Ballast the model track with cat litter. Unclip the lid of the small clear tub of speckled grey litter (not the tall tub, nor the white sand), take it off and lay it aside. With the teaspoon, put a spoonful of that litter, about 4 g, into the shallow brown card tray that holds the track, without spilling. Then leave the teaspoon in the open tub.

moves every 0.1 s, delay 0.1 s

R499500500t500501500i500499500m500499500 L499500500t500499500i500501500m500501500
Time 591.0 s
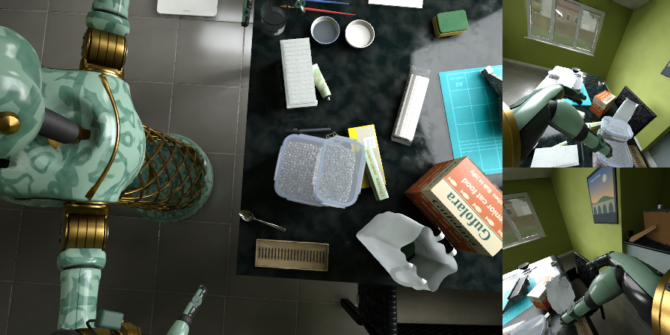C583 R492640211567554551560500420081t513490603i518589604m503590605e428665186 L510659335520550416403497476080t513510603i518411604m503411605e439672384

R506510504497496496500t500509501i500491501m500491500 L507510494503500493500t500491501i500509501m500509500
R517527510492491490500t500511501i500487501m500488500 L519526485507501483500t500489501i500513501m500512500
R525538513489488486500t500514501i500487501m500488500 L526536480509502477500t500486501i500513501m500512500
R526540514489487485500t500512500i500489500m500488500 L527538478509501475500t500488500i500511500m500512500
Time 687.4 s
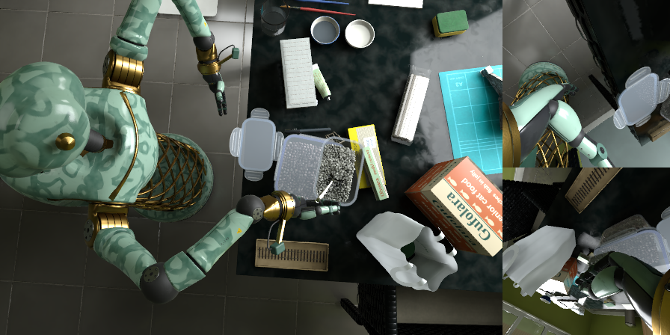C583 R546709251600494500506599515000t511538602i520541605m503543606e459679217 L480768320519503402502400497080t513531589i518390590m503389591e449696379

hold
hold
hold
hold
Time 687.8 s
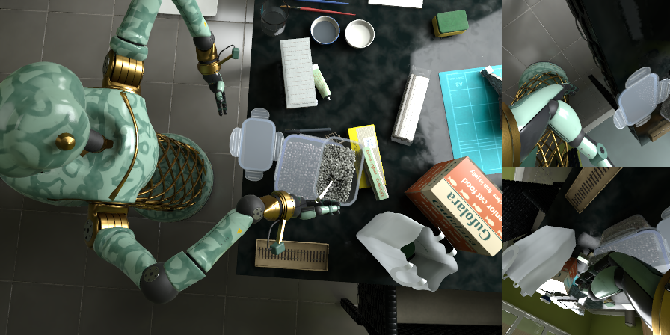C583 R546709251600494500506599515000t511538602i520541605m503543606e459679217 L480768321519503402502400497080t513531589i518390590m503389591e449696379

Rm500499499
hold
Rt500501501
hold
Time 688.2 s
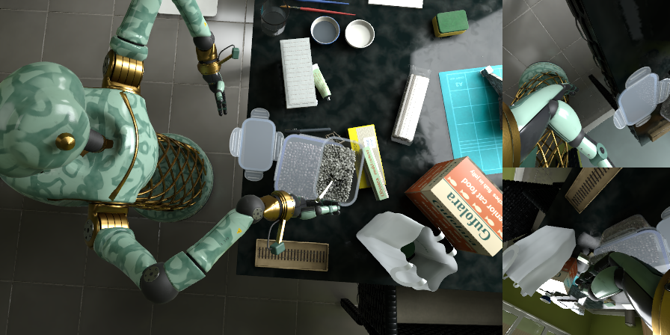C583 R546709251600494500506599515000t511538602i520541605m503543605e459679217 L480768321519503402502400497080t513531589i518390590m503389591e449696379

hold
hold
Ri500499500
hold
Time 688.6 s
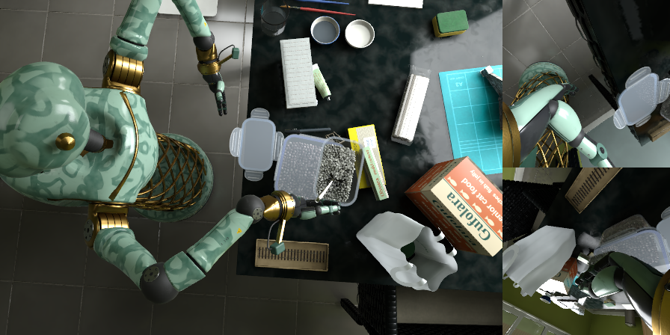C583 R546709251600494500506599515000t511538603i520541605m503544605e459679217 L480768321519503402502400497080t513531589i518390590m503389591e449696379

hold
hold
hold
hold
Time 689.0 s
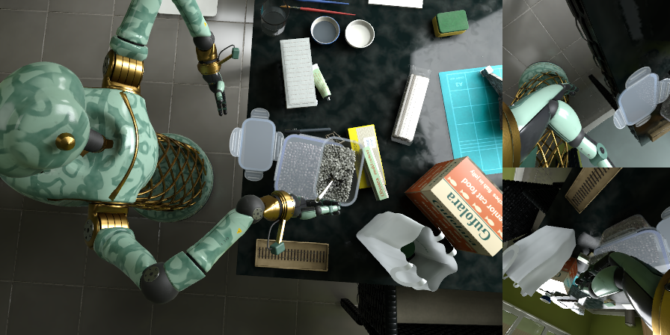C583 R546709251600494500506599515000t511538603i520541605m503544605e459679217 L480768321519503402502400497080t513531589i518390590m503389591e449696379

Ri499499500
hold
hold
Rt500500499
